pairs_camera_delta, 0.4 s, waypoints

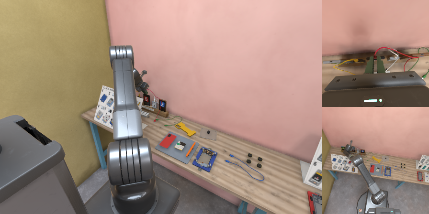R -118 -112 1230, 29 46 84, 84 29 -45, 8. Base. Camera 711, 2 -85 -52

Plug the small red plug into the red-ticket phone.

position x=+0 y=-3 z=-1 rotation rx=+0.2 ry=+0.3 rz=-0.4 grip=-8 | base forward=+0 left=+0 turn_left=+0.0
